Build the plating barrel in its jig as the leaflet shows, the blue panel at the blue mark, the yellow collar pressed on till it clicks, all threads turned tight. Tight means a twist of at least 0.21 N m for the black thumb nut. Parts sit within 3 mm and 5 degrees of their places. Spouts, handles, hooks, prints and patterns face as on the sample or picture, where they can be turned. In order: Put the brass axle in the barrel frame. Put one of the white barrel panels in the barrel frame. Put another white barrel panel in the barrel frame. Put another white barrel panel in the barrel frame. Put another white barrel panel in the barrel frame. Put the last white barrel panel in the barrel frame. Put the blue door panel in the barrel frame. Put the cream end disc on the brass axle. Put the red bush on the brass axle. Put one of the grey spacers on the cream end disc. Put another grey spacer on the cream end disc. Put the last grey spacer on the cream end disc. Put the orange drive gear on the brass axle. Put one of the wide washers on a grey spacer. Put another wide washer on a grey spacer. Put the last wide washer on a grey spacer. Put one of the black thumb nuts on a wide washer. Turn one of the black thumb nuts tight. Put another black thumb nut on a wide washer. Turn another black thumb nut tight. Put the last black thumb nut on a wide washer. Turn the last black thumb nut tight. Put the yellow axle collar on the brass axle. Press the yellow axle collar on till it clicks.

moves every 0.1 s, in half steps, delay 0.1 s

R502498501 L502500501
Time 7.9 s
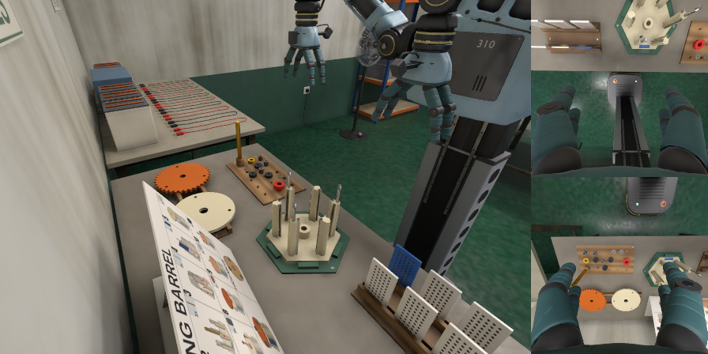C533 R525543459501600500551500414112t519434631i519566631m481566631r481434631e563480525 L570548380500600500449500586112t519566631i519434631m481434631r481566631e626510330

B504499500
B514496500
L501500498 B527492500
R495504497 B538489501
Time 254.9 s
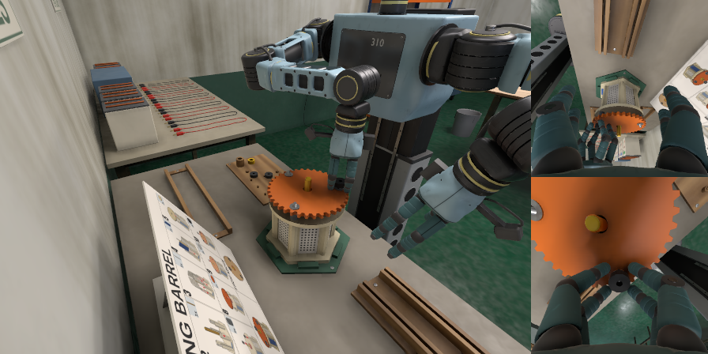C533 R541586383500600501509499600022t519481631i519519631m481519631r481480631e495534444 L559579339473591532424500435112t519566631i519434631m481434631r481566631e648520341

R501498504500354500500
R499498504500354500500
R499500502500354500500
R499500502500354500500
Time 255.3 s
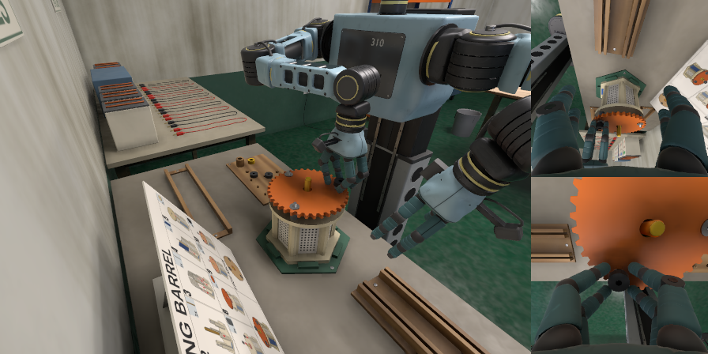C533 R541586383500600501432500573022t519481631i519519631m481519631r481480631e494531444 L559579339473591532424500435112t519566631i519434631m481434631r481566631e648520341

R501498502500354500500
R501498502500354500500e500496500
R501498504500354500500
R499500504500354500500
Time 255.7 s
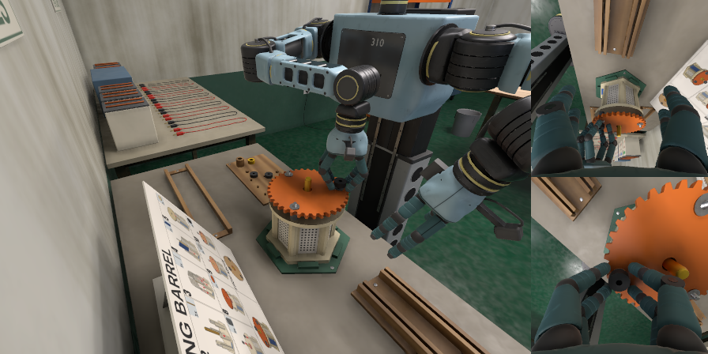C533 R541586383500600500400500499022t519481631i519519631m481519631r481480631e494529443 L559579339473591532424500435112t519566631i519434631m481434631r481566631e648520341

R501500504500354500500
R501500502499354502500
R501498502499354502500
R501498502500354500500
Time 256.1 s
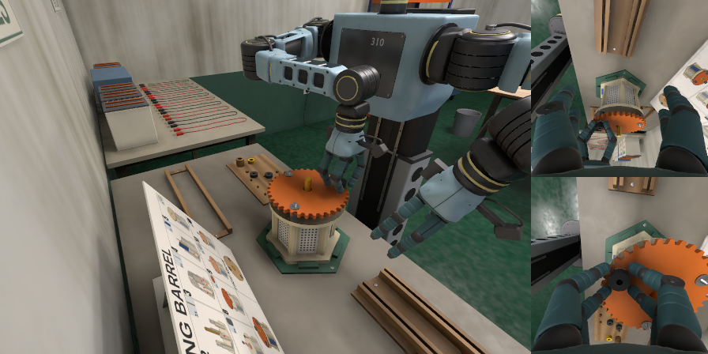C533 R541586383500600500434500425022t519481631i519519631m481519631r481480631e494527443 L559579339473591532424500435112t519566631i519434631m481434631r481566631e648520341

R501498502502354501500
R499498502502354501500
R499500502500354500500
R499500502500362500500
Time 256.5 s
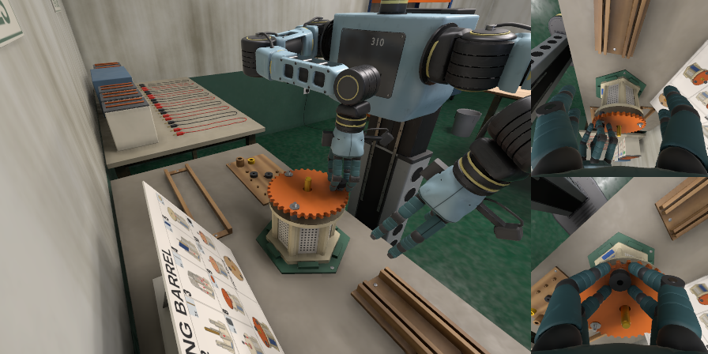C533 R541586383500600500511500401022t519481631i519519631m481519631r481480631e494526443 L559579339473591532424500435112t519566631i519434631m481434631r481566631e648520341

R501500504500400500500
hold
R501498504500480500500
hold
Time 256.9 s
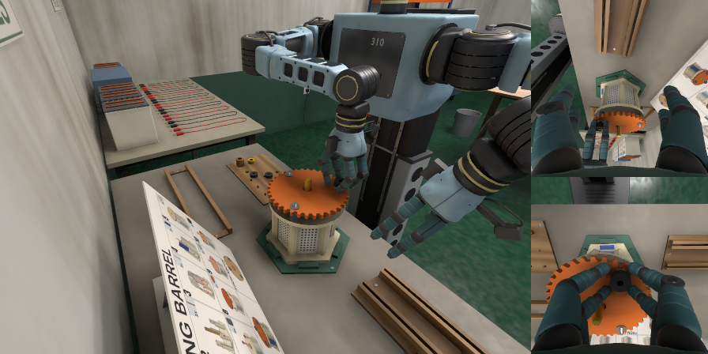C533 R541586383500600500553500415022t519481631i519519631m481519631r481480631e494525443 L559579339473591532424500435112t519566631i519434631m481434631r481566631e648520341

hold
hold
Rt500504500i500495500m500495500r500505500
R500500500
Rt500504500r500505500e502510499
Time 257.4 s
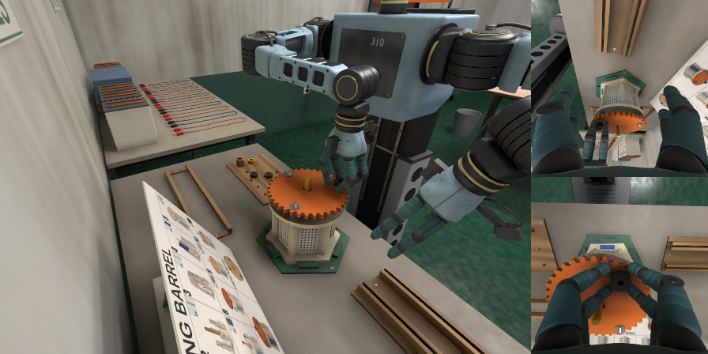C533 R541586383500600500553500415017t519483631i519516631m481517631r481483631e494525443 L559579339473591532424500435112t519566631i519434631m481434631r481566631e648520341

R502500501500502500500t500504500i500495500m500495500r500505500
Rt500504500i500495500m500495500r500505500
R501498502500504500500t500504500i500495500m500495500r500505500
R499498502499508502500i500496499m500496499r500505499
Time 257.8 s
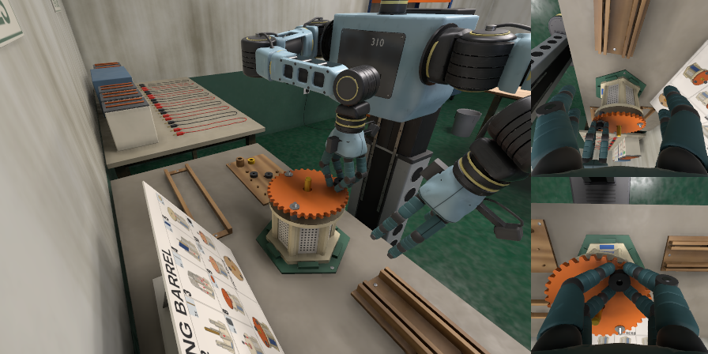C533 R541586383500600500552500415008t519488631i519512631m481512631r481489631e494526443 L559579339473591532424500435112t519566631i519434631m481434631r481566631e648520341

R499498502499518502500t500511495i500482491m500483491r500518491
R499500502500556500500t500517491i500475485m500475485r500525485
R499500502498596499500t500514493i500479488m500480489r500520489
R499498502498628499500i500480489r500519489
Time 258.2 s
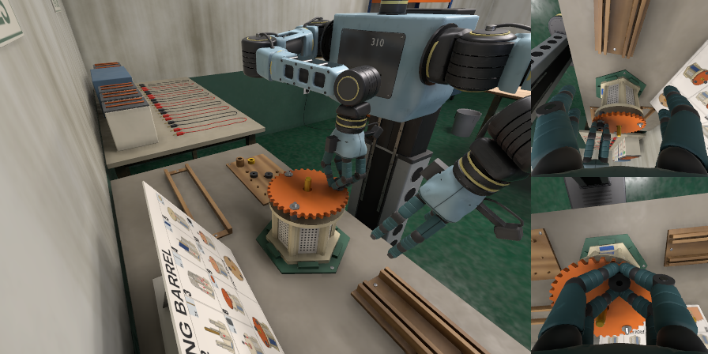C533 R541586383500600501529501404000t519494628i519506629m481505628r481494629e494526443 L559579339473591532424500435112t519566631i519434631m481434631r481566631e648520341

R499496502498642499500t500512494i500479488m500480489r500522487
R499496502498646499500t499513494i500478487m500479488r500523486
R499496504498646499500t499511495
R501496504498646499500t499510496i500482490m500484491r500519489
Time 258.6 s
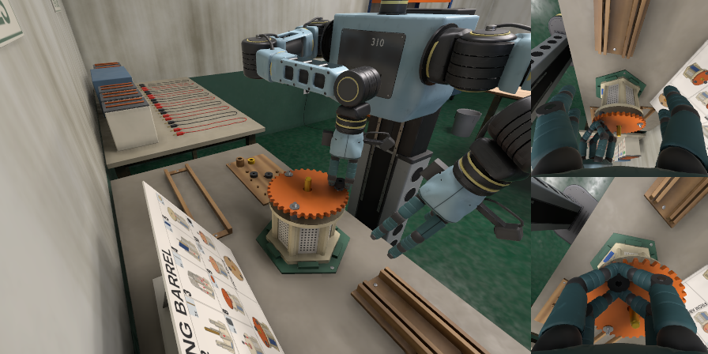C533 R541586383499600500441500419000t519495628i519504628m481503627r481496629e494527443 L559579339473591532424500435112t519566631i519434631m481434631r481566631e648520341

R501496502498646499500t499508496i500484491m500486492r500517490
R501496502499646498500t499507497i500486493m500488494r500515492
R501496502498646499500t499505498i500489494m500490495r500512494e502514501
R501496502498646499500t499503499i500491496m500492497r500510496
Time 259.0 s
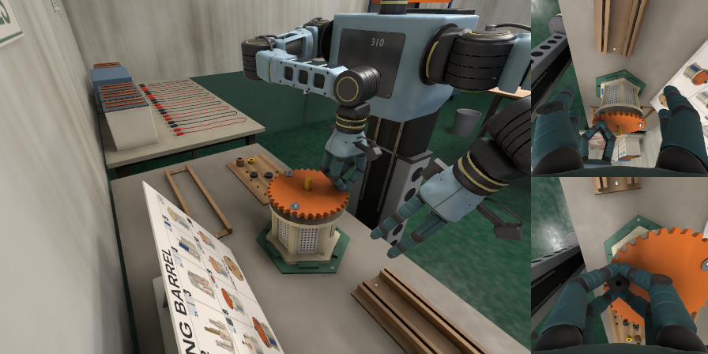C533 R541586383500600500402500479000t519495628i519505629m481503628r481495629e494528443 L559579339473591532424500435112t519566631i519434631m481434631r481566631e648520341

R501498502498646499500t499502499i500492496m500494497r500508496
R501498502498646499500t499502500i500495498m500496499r500506498
R499498502498646499500t499500500i500497498m500498499r500504498
R499498502500646500500i500498499m500499500r500502499
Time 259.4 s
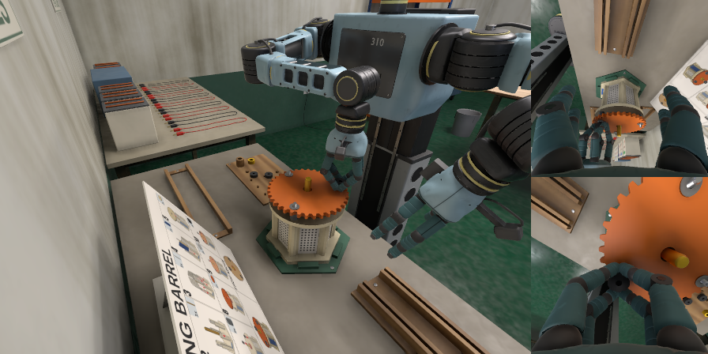C533 R541586383500600500419500558000t519494629i519506630m481504629r481494630e494530444 L559579339473591532424500435112t519566631i519434631m481434631r481566631e648520341

R499498502500646500500t499499500i500499499m500501500r500501499
R499498502500646500500t499499501i500500499m500501501r500501500
R499498502498646499500i500501500m500501501r500499500e504522501
R499498502498646499500r500501500
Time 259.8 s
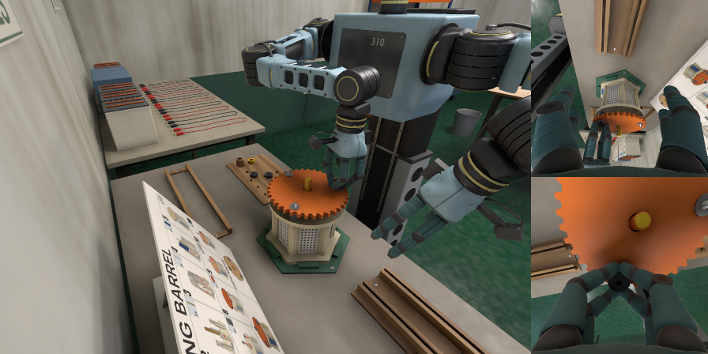C533 R541586383500600500489500599000t519493630i519507630m481506630r481494630e494532444 L559579339473591532424500435112t519566631i519434631m481434631r481566631e648520341

R499500502498646499500r500499500
R499500502500646500500m500501500
R498500501500646500500
R498500501500646500500t500498501m500502501
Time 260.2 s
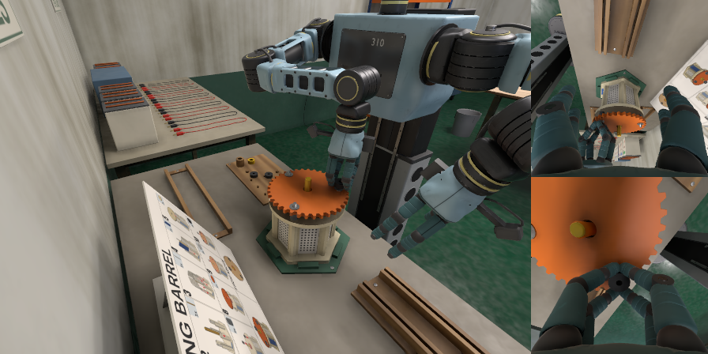C533 R541586383500600500573500568000t519493630i519507630m481506630r481494630e495536444 L559579339473591532424500435112t519566631i519434631m481434631r481566631e648520341

R499500504500646500500i500501501r500498501
R499500504500646500500
R499500504498646499500
R499500504498646499500
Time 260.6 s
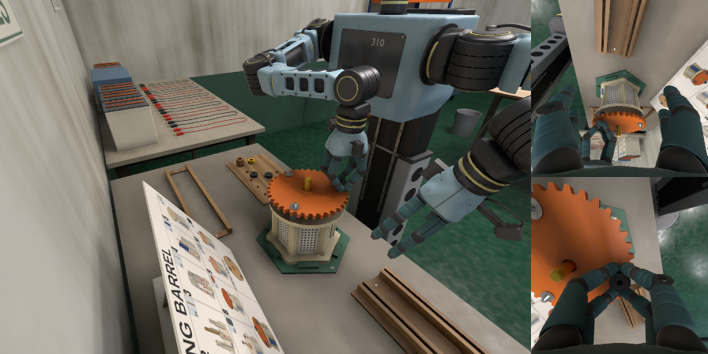C533 R541586383500600500600500491000t519492631i519508631m481507630r481493630e496539444 L559579339473591532424500435112t519566631i519434631m481434631r481566631e647520341

R499500504498638499500
R501500502500600500500
R499500502500554500500
R501500502500520500500
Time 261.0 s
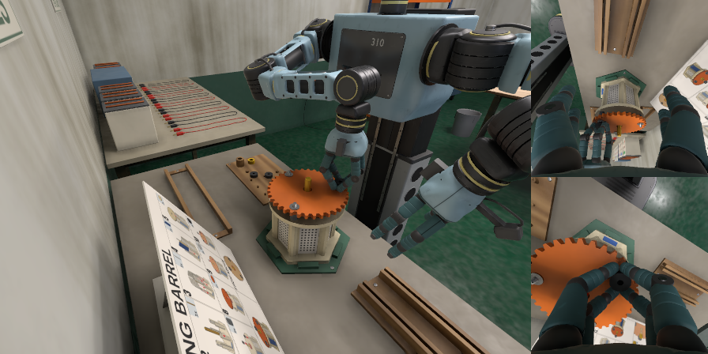C533 R541586383499600500582501443000t519492631i519508631m481508631r481492631e497541444 L559579339473591532424500435112t519566631i519434631m481434631r481566631e648520341

hold
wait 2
Rt499499500i500501500m500502500r500498500
Rt499495500i500505500m500506500r500494500
R499500502500498500500t499491500i500510500m500510500r500490500
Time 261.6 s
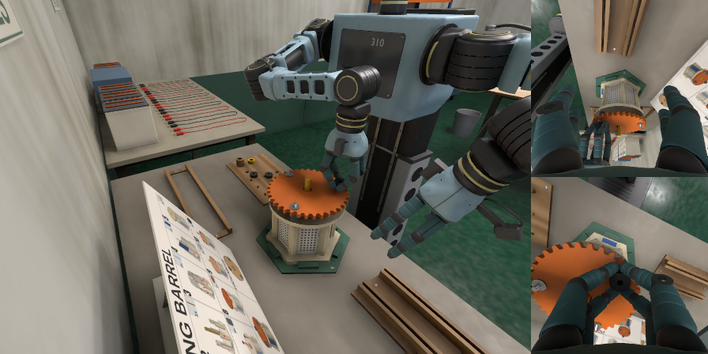C533 R541586383499600500581501441000t519491631i519508631m481508630r481492631e497541444 L559579339473591532424500435112t519566631i519434631m481434631r481566631e648520341

Rt500490500i500511500m500511501r500490500e504508499
R501500502500496500500i500510500m500510501
R501498502500486500500i500506500m500505500
R501498502500448500500i500502500m500502500
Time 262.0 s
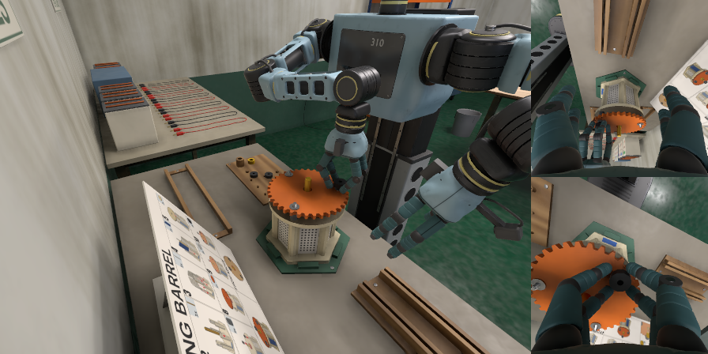C533 R541586383500600500582501442021t519481631i519519631m481519631r481482631e497542444 L559579339473591532424500435112t519566631i519434631m481434631r481566631e648520341

R499498502500404500500
R499500504500372500500
R501500504500360500500
R501500504500356500500
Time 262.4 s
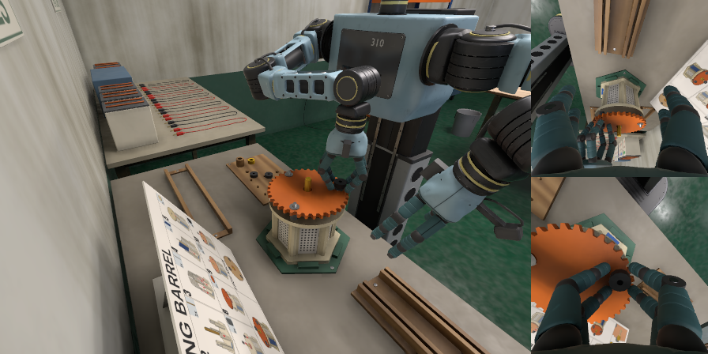C533 R541586383500600500600500491023t519481631i519520631m481520631r481481631e496539444 L559579339473591532424500435112t519566631i519434631m481434631r481566631e648520341

R501498502500354500500
R499498502501354502500
R499498502499354502500
R501498502499354502500
